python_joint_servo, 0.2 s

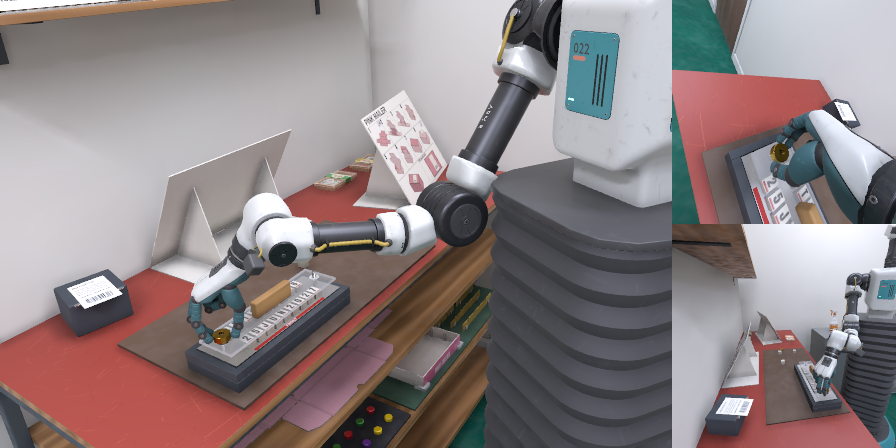R joints 27 -3 72 -14 -64 19, 593 -237 88, -1 -1 -100, 96 -28 0, 29, tips 15 25 124, 24 69 125, 6 69 125, -10 41 59, -22 40 54. Torso joints 444. Base. Camera 641 618 637, -28 -87 -40, -94 33 -7
arm.servo_j([0.466, -0.051, 1.264, -0.253, -1.119, 0.332])
arm.gripper.move(0.029)
arm.move_thumb(0.015, 0.025, 0.124)
arm.move_index(0.024, 0.069, 0.125)
arm.move_middle(0.006, 0.069, 0.125)
arm.move_ring(-0.010, 0.041, 0.059)
arm.move_little(-0.022, 0.040, 0.054)
torso.move(0.444)
base.move(0.000, 0.000, 0.000)

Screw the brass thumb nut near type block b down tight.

arm.servo_j([0.478, 0.054, 1.309, 0.163, -1.153, -0.184])
arm.move_thumb(0.016, 0.025, 0.124)
arm.move_index(0.024, 0.070, 0.125)
arm.move_ring(-0.010, 0.039, 0.062)
arm.move_little(-0.022, 0.040, 0.057)
